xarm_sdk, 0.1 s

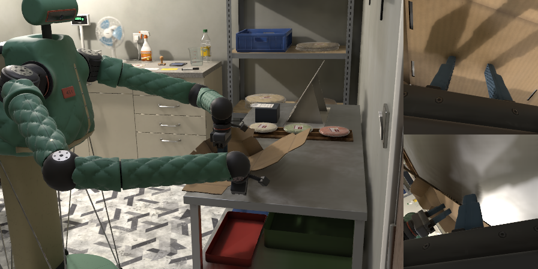R 911 -222 24, -6 79 -61, 1 -61 -79, 0. L 775 15 15, 0 0 -100, 2 -100 0, 50. Base. Camera 1244 -1705 666, -29 91 -29, 95 29 -4
right.set_servo_cartesian([910.5, -221.7, 23.5, -127.8, 1.8, 3.1])
right.set_gripper_position(0)
left.set_servo_cartesian([775.3, 15.1, 14.8, 179.9, -0.2, 1.0])
left.set_gripper_position(387)
base.move(0.0, 0.0, 0.0)

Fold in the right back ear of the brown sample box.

right.set_servo_cartesian([911.7, -220.7, 23.8, -127.8, 1.9, 3.1])
left.set_servo_cartesian([774.2, 15.0, 5.4, 179.9, -0.1, 1.1])
